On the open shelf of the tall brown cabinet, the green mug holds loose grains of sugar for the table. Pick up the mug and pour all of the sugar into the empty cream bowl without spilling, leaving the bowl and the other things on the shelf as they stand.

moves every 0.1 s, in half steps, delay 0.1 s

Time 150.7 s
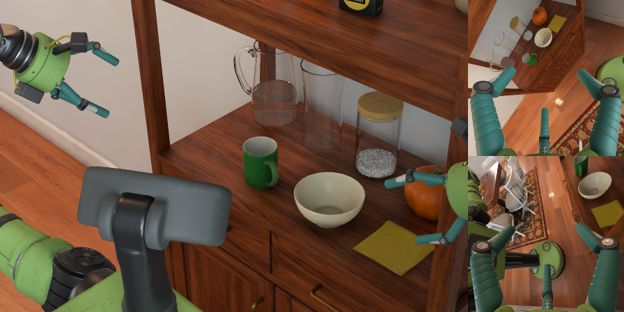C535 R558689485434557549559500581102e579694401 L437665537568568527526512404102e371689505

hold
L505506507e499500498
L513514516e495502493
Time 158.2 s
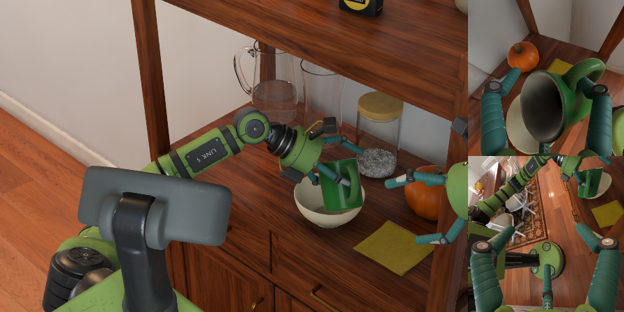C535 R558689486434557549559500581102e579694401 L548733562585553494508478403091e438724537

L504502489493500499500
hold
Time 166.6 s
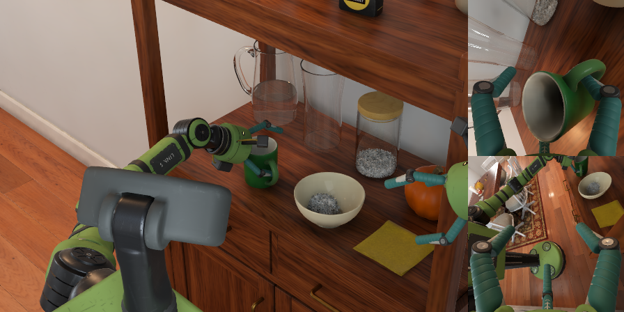C535 R558689485434557549559499581102e579694401 L509756618573554542520542412102e429728536

L491494495
L483484490
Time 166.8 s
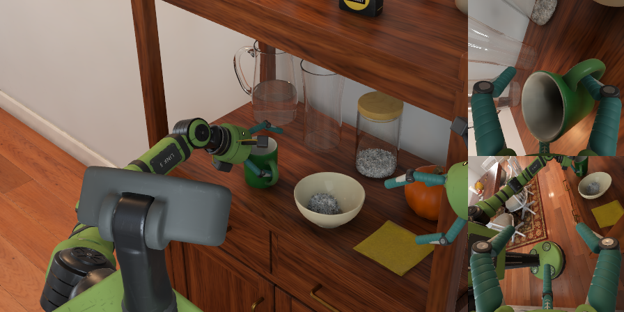C535 R558689486434557549559500581102e579694401 L509756618573554542520542412102e429728536

L465468480
L451454471499500498500
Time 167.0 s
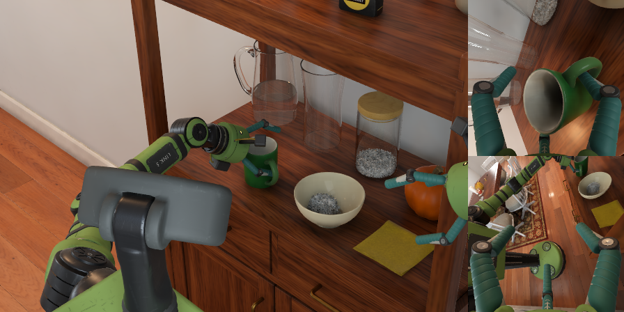C535 R558689486434557549559500581102e579694401 L507754617573554542520542412102e427727536

L434444463501500497500
L426440460502500495500
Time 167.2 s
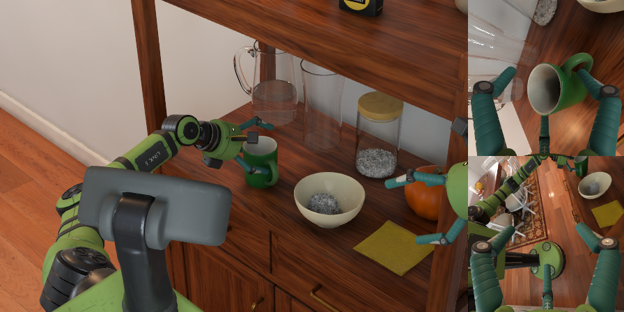C535 R558689486434557549559500581102e579694401 L502750615573554542520542412102e420726535

L422444455504502494500
L425450456503502492500
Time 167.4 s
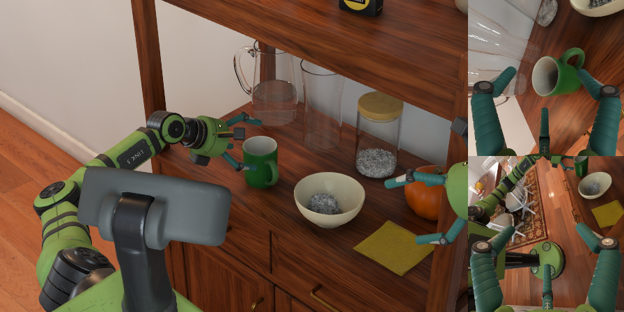C535 R558689485433557549559500581102e579694401 L496744611573552543521543412102e411724534

L439464465503502492500
L459478476
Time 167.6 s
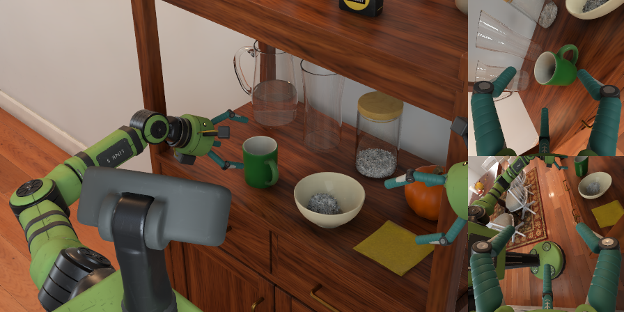C535 R558689485433557549559500581102e579694401 L489740607575550544522544413102e401720531

L480490489
hold
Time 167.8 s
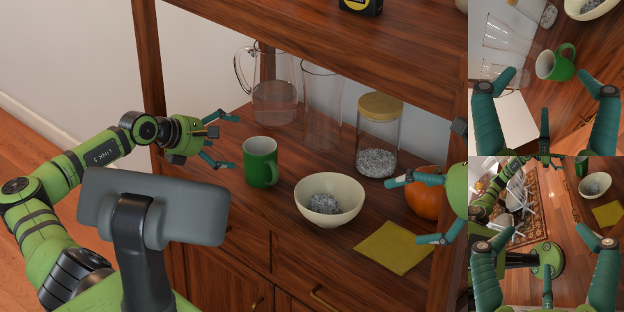C535 R557689485434557549559500581102e579694401 L485738604576549544522544413102e395717529

hold
hold
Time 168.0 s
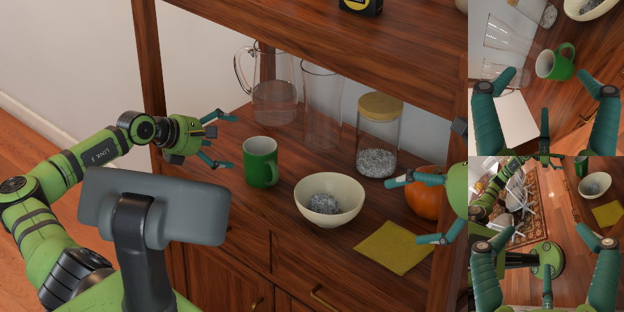C535 R558689485434557549559500581102e579694401 L485738604576549544522544413102e394716528

hold
hold
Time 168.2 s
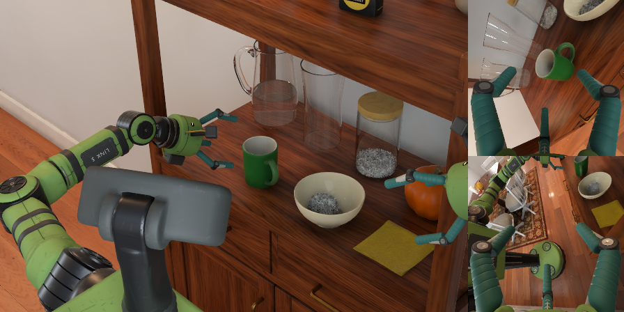C535 R558689485434557549559500581102e579694401 L485738604576549544522544413102e394716528

hold
hold
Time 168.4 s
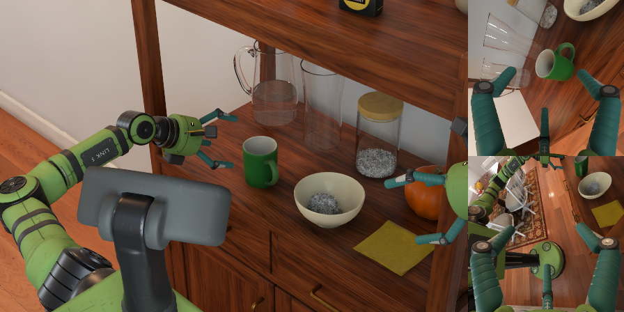C535 R558689485434557549559500581102e579694401 L485738604576549544522544413102e394716528

hold
hold
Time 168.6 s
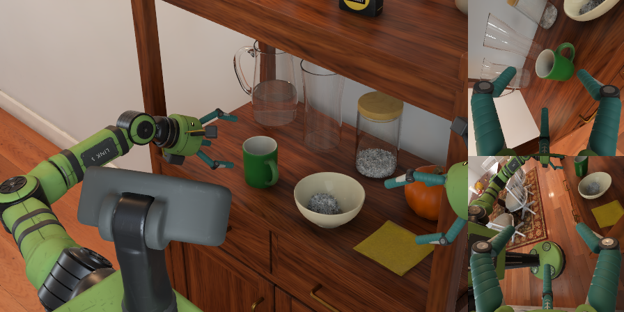C535 R558689485434557549559500581102e579694401 L485738604576549543522544413102e394716528

hold
hold
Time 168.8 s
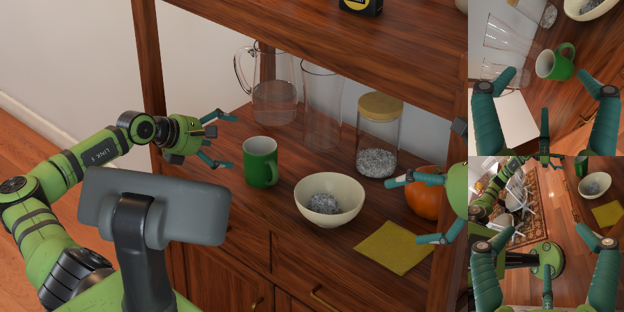C535 R558689485434557549559500581102e579694401 L485738604576549544522544413102e394716528

hold
hold
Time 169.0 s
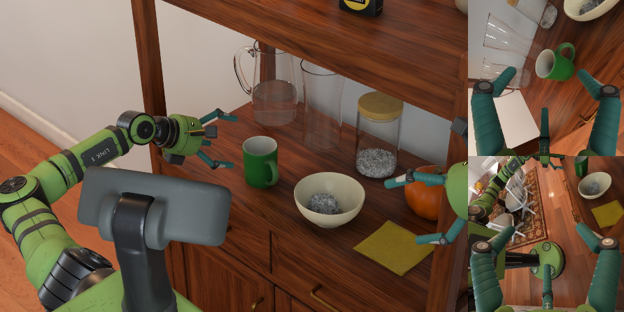C535 R558689485434557549559500581102e579694401 L485738604576549543522544413102e394716528

hold
hold
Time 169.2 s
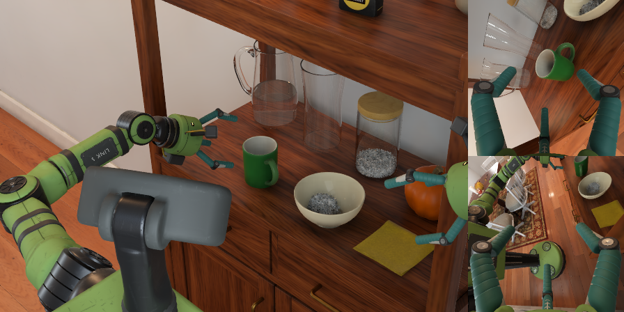C535 R558689485434557549559500581102e579694401 L485738604576549543522544413102e394716528

hold
hold
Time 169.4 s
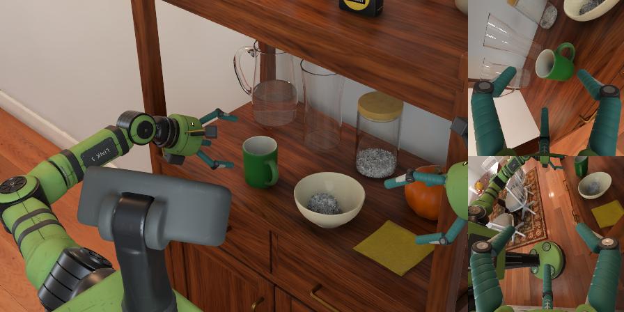C535 R558689485434557549559500581102e579694401 L485738604576549543522544413102e394716528

done
